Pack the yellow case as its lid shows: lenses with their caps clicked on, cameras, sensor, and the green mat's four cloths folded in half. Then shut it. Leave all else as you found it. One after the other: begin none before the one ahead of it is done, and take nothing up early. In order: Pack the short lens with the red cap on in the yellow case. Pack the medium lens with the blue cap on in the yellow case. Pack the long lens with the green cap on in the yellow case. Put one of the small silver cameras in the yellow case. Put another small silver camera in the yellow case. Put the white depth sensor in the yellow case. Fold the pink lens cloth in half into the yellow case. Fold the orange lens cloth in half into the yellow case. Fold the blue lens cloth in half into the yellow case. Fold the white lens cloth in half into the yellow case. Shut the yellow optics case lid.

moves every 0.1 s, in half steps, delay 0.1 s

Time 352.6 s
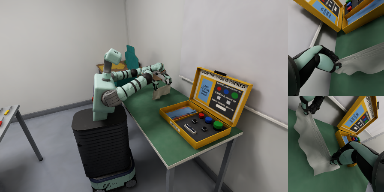C527 R525655586500600500586500450000t512533606i518544606m502541607e502601523 L560655614500600500413500550000t514465603i517454604m504452604e470627639

L494494501 B509463434
B508467440
B507473451
B505480465
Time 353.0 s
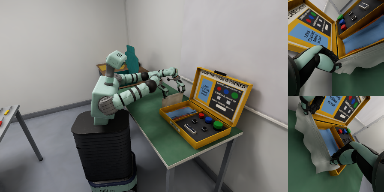C527 R543655541500600500573500432000t513533606i518544606m502541606e506601483 L583655562500600500426500568000t514465603i517454604m504452604e502627603

B503489481
hold
hold
R497498503
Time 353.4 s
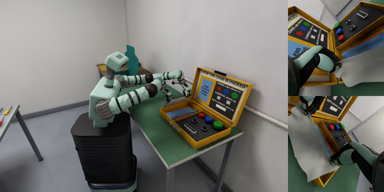C527 R545655531500600500570500429000t513533606i518544606m502541606e506601477 L586655549500600500430500571000t514465603i517454604m504452604e506627597

hold
hold
hold
hold
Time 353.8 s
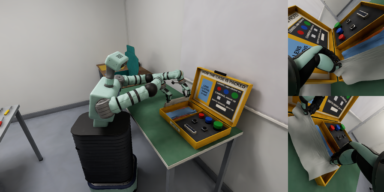C527 R545655531500600500570500429000t513533606i518544606m502541606e506601477 L586655550500600500430500571000t514465603i517454604m504452604e506627597

hold
hold
hold
R499496496500500500500 L497496497500500500500
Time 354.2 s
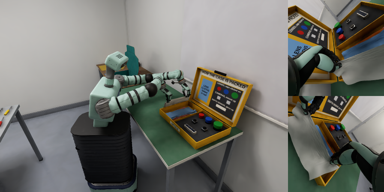C527 R545655531500600500570500429000t513533606i518544606m502541606e506601477 L586655550500600500430500571000t514465603i517454604m504452604e506627597

R499498496 L497498495
R497500495 L499498496
R500502492 L499502494
R503506488e501500494 L503506488
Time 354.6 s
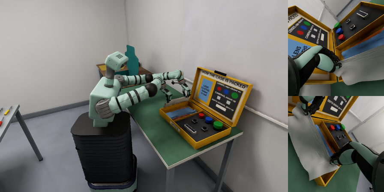C527 R545655531500600500570500429000t513533606i518544606m502541606e506602477 L586655550500600500430500571000t514465603i517454604m504452604e506627597

R504512483e502496492 L504510484
R505514479e505500489 L506512483
R506516477e507506487 L507516479
R508518477 L508516477
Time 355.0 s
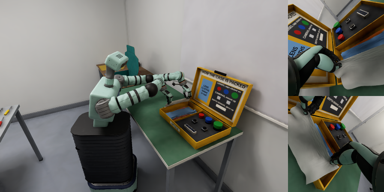C527 R547658528500600500570500429000t513533606i518544606m502541606e506601475 L587658547500600500430500571000t514465603i517454604m504452604e507629594

R508518477 L508516477
R508518477 L508518477
R508518477 L508516477
R508518477e505506487 L509516480
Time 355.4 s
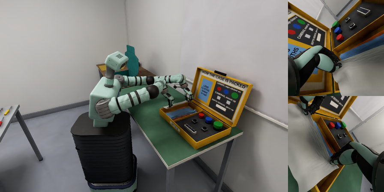C527 R549663523500600500570500429000t513533606i518544606m502541606e509603471 L590663542500600500430500571000t514465603i517454604m504452604e509631588

R506518475e505504487 L508516477
R506518475 L508516477
R508516475 L508516477502502499500
R508518475 L508518477
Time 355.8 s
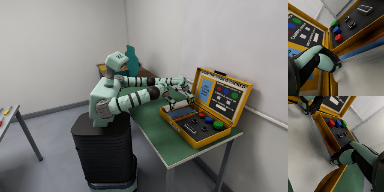C527 R551667519500600500570500429000t513533606i518544606m502541606e509604468 L592667538500600500430500571000t514465603i517454604m504452604e510632584

R506518477 L507516479500500500500
R506518477 L505516479
R506518475 L506516477
R506518475 L508516477
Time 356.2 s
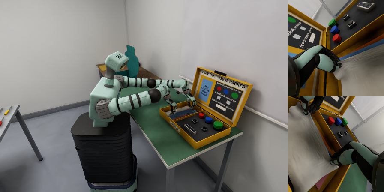C527 R553672515500600500570500429000t513533606i518544606m502541606e511606464 L594672533499600500430499572000t514466603i517454604m504452604e511632577

R506518477 L505516479
R507518479 L505516481
R505518481 L504514483
R502514482 L501510486
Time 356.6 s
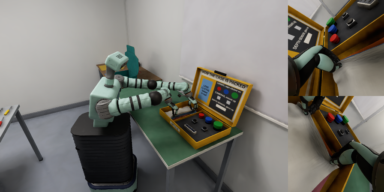C527 R555676510500600500570500429000t513533606i518544606m502541606e512609461 L596677528499600500430499572000t515466603i517454604m504452604e512632569

R501510486 L498508489
R500506492 L498502493
R499502496 L495498497
hold
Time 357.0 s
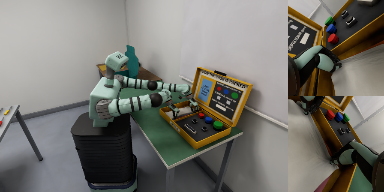C527 R556679507500600500570500429000t513533606i518544606m502541606e512610459 L598679525499600500430500572000t515466603i517454604m504452604e513631562

hold
hold
R494496499t501515495i499490496m502496497 L491494502t499496499i500502500m500501500
R494494501t500504498i500500499m501504499 L489492503t498503501i500496501m500496501
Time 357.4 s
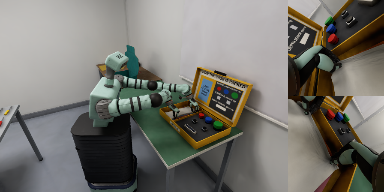C527 R556679507500600500570500429000t513533606i518544606m502541606e512610459 L598679525500600500430500572000t515466603i517454604m504452604e513631562

R493492502t500491499i499511500m500514499 L488492507t498511501i500490501m500491501
R495492505t499486499i499514499m500516499 L490490508t498514501i500488501m500490501
R495490505t500486499i499514500 L490488508t499511501
R494486507t500492499i500507500m501506500 L488484507i500496500
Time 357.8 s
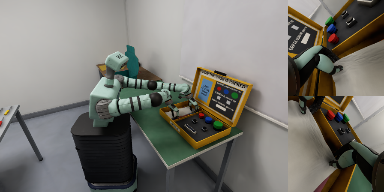C527 R556678508500600500570500429021t513523605i518557605m503557605e512610460 L597678527500600500430500572023t512478604i518442605m504442605e512632567

R494478507i500502500 L488478507
R494470507 L490470508
R494460509 L490460508
R494450509 L489450510
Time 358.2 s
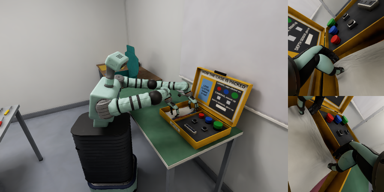C527 R555673510500600500570500429026t513520604i518559605m504559605e512607461 L596674528500600500430500572026t512480605i518441605m504441605e512632571

R491444510 L489442512
R491440512 L488438514
R491440512 L489440512
R493444511500502500500e491478510 L489442510
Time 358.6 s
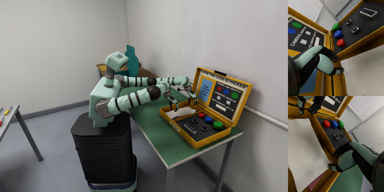C527 R553661513500600500570500429026t513520604i518558605m504559605e510600462 L595662532500600500430500572026t512480605i518441605m504441605e512628575

R494452509e494486509 L489452510
R494464507 L492464508
R495480503 L495478503
R498490500
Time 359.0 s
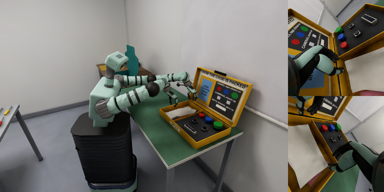C527 R553653515500600500570500428026t513520604i518558605m504559605e508595464 L594653533500600500430500572026t512480605i518441605m504441605e512624578

hold
hold
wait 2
L494498499
hold
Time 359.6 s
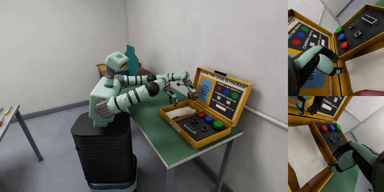C527 R553652515500600500570500428026t513520604i518558605m504559605e508594464 L594653533500600500430500572026t512480605i518441605m504441605e512623578

L494496499
hold
hold
L496496499
R496486499500500498500e492482506 L494484499500500498500e498488489
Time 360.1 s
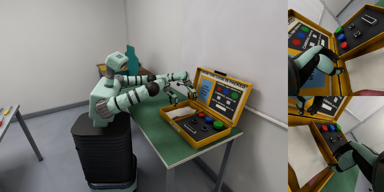C527 R553652515500600500570500428026t513520604i518558605m504559605e508594464 L593653534500600500430500572026t512480605i518441605m504441605e512623578

R494468499e481456512 L494466499e493472480
R492450498e473440516 L492448500e490456467
R494444499e471438518 L490440498500500498500e488448458
R497448497e475446519 L494446499e487442454
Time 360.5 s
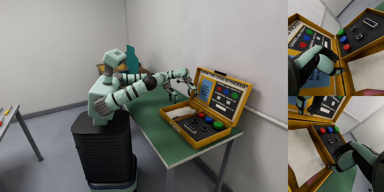C527 R552645515501600500570499428026t513520604i518558605m504559605e504585466 L593644534501600500430500572026t512480605i518441605m504441605e511618576

R499458498e480458514 L496458499e487436452
R500464498e483464512 L499462498e485432451
R500466498e485466513 L494456499500498498500e487436462
R499462498e485466513 L486440497501498496500e485438478
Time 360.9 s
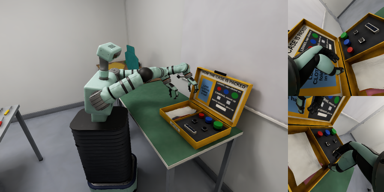C527 R552635515500600500569500428026t513520604i518558605m504559605e498571470 L593634534501600500430501572026t512480605i518441605m504441605e507601566

R496458499e483462512 L482426498501500494500e482434487
R496458499e484464515 L482418500501500494500e482432489
R499464498e486470513 L482430500499500494500e486442490
R500474498e488474514 L485446501e485444486
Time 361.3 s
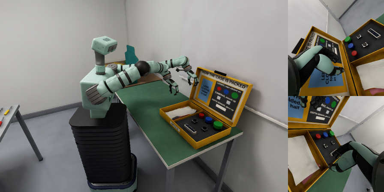C527 R552627515500600500570500428026t513520604i518558605m504559605e494564472 L591619533505600500430503572026t512480605i518441605m504441605e504591565

R502482499e490480514 L490462500500500498500e488450483
R500494498e495494511 Le493476488
R499500498 L492496498
hold
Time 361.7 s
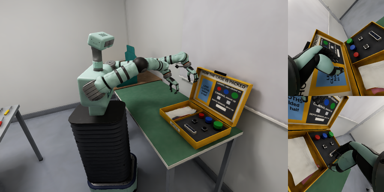C527 R553625515500600500570500428026t513520604i518558605m504559605e492559475 L590614533506600500430504572026t512480605i518441605m504441605e502582563

hold
hold
B501498500
B504492499
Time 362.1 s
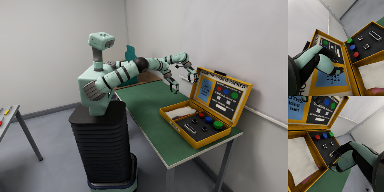C527 R553625515501600500570499428026t513520604i518558605m504559605e492559474 L591613533506600500430504572026t512480605i518441605m504441605e502582563

B509481498
B515468498
B520458497
B524451496
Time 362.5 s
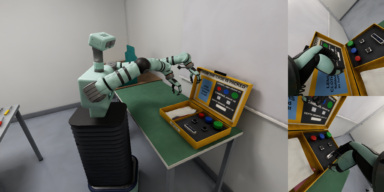C527 R557625505501600499569499428026t513520604i518558605m504559605e496559466 L595613523506600500431505572026t512480605i518441605m504441605e506582554

B526446496
L495494503 B526445496
R493494504500500500500 B525447496
B523452496
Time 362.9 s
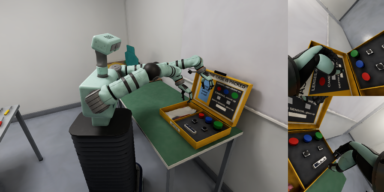C527 R570625475500600500568500427026t513520604i518558605m504559605e509559436 L609613493506600500432504573026t512480605i518441605m504441605e520582524

B519460496
B514470497
B509481499
hold
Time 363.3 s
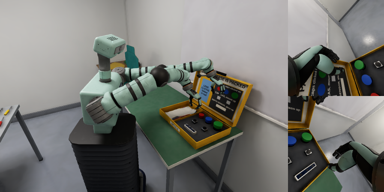C527 R577625459500600501568501426026t513520604i518558605m504559605e514559422 L616613477506600501432503574026t512480605i518441605m504441605e527582510

hold
hold
hold
hold
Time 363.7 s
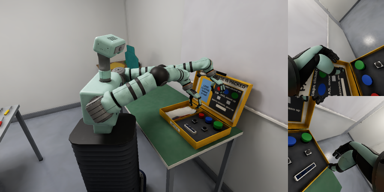C527 R576625462500600500568500426026t513520604i518558605m504559605e515559422 L615613479506600500432504573026t512480605i518441605m504441605e527582510

hold
hold
hold
hold
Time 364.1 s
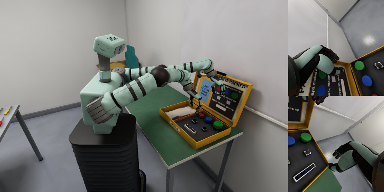C527 R576625460500600500568500426026t513520604i518558605m504559605e515559422 L615613478506600500432504574026t512480605i518441605m504441605e527582510

R495496497 L491494504499498498500t500503500i500497500m500497500
R493496488500498500500 L492490506499496498500t500509500i500491500m500491500
R487496478500496500500 L495482511497492497500
R483494469500494500500 L496474517495486495500
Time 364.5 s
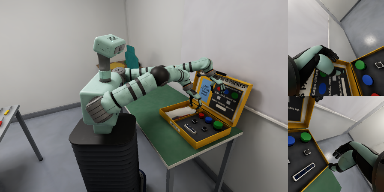C527 R576625459500600500568500427026t513520604i518558605m504559605e515558420 L615612479507600500431505572037t512485605i518436605m504436605e527584513

R479492460500494500500 L496466526494482492500
R474492455500492500500 L498460533492480492500
R473494452500492500500 L499456537492476492500
R471494452500492502500 L499454537492474490500
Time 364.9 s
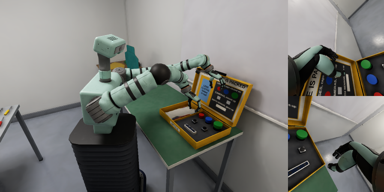C527 R570624450501600500573499432026t513520604i518558605m504559605e514551408 L616604487514599496420514558044t512489605i518433605m504432605e527587525

R471492450500492502500 L500452535490476489500
R471492450500492500500 L501452537490476489500
R473494450500492502500 L503456538492474490500
R473494452500490502500 L505458538492474490500
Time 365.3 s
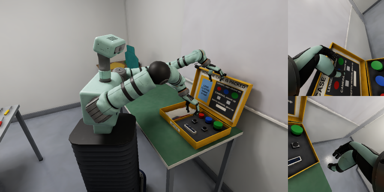C527 R565623439501600500577500437026t513520604i518558605m504559605e512546396 L617594495523597493412524541044t512489605i518432605m504432605e525586533

R473494452500490502500 L509462539493476488500
R473492450500492500500 L510470542495476488500
R471494450500492500500 L516480543495476486500
R473494452498492501500 L522486546496476485500
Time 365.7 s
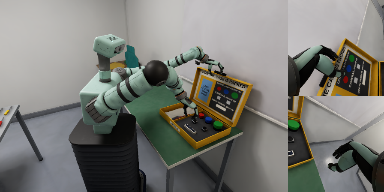C527 R559623428501600501582500443026t513520604i518558605m504559605e508542384 L621588505532594493408533522044t512489605i518432605m504432605e524586537

R473494452498492501500 L526494547497476485500
R474494455500492500500 L529500550499476485500
R477494459500492500500 L531504549499476485500
R481494467500494502500 L530506546499476485500
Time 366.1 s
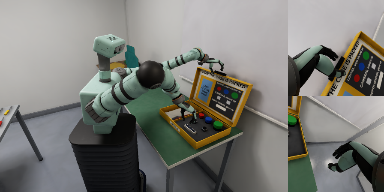C527 R553622419501600500585499448026t513520604i518558605m504559605e503540374 L629588516543590499410543505044t512489605i518432605m504432605e524586538

R487496478 L524504539499480487500
R491496487500498500500 L517502531500486490500
R495496495 L511502521499490494500
L505500512501494496500
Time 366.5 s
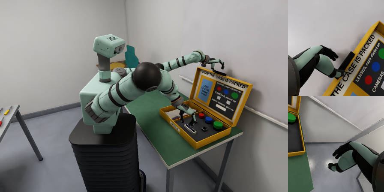C527 R552622416500600500586500450026t513520604i518558605m504559605e501540370 L633589523549587503413549495044t512489605i518432605m504432605e524587538

L501498504
L498498501500498498500
L496496499
hold
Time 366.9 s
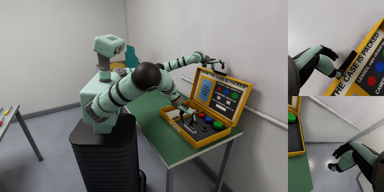C527 R552622416500600500586500450026t513520604i518558605m504559605e501540370 L635589524550587504414550493044t512489605i518432605m504432605e524587537

hold
hold
L494500499
L494504499
L494508499
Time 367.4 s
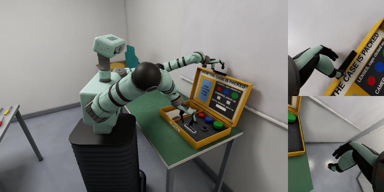C527 R552622416500600500586500450026t513520604i518558605m504559605e501540370 L634590524550586505414550493044t512489605i518432605m504432605e524587537

L492512498
L490518498
L491520496
L493520496
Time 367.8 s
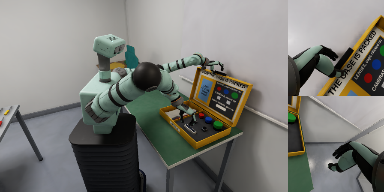C527 R552622416500600500586500450026t513520604i518558605m504559605e501540370 L633594524550586505414550493044t512489605i518432605m504432605e523590539

L492516498
L494510499
L494504499
hold
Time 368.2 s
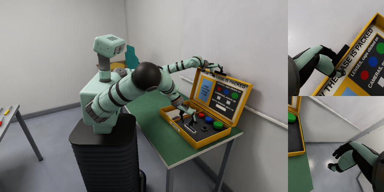C527 R552622416500600500586500450026t513520604i518558605m504559605e501540370 L633597523550586505414550493044t512489605i518432605m504432605e523593540

hold
hold
L499494498500500502500t501493500i500506500m500506500
L499494498499500504500i500511500m500511500
L498492500499500506500t500494500i500510500m500508500
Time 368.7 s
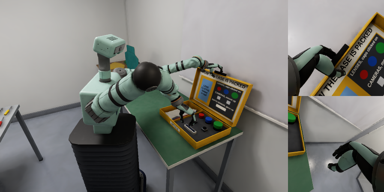C527 R552622416500600500586500450026t513520604i518558605m504559605e501540370 L633597523550587504414550493041t512488605i518434605m504434605e523593540

L496488499500500508500t500495500i500505500m500506500
L493488496500500510500t500496500i500498500
L489488495500500508500t500500499i500501500m500501500
L487488495500500508500t500496499i500505499m500501499
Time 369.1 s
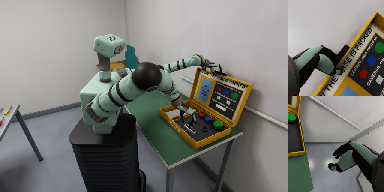C527 R552622416500600500586500450026t513520604i518558605m504559605e501540370 L633596523544590504411544492026t513480605i518441605m504443605e524590537

L485486494499500506500t501491498i500509498m500503499
L479488493499500506500t501486496i500512497m500504498e499490506
L473490491
L469490490499500504500t499505502i500498501m500498501
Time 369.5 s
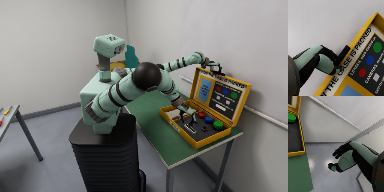C527 R552622416500600500586500450026t513520604i518558605m504559605e501540370 L630595522539592503408539492015t514473603i518446604m504446604e524588538

L466490488t498507503i500497501
L463492485501500504500t498508503i500497501
L463492485t499503500
L463492483499500504500t500500499
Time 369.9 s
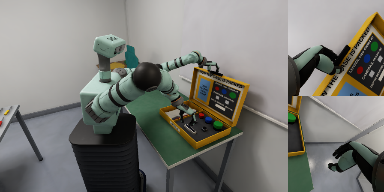C527 R552622416500600500586500450026t513520604i518558605m504559605e501540370 L624594519537593504407537492022t512478605i518443606m504444605e522589543

L462496480t500498499
L461496482499500504500i500502500
L463496483i500502499
L463498483
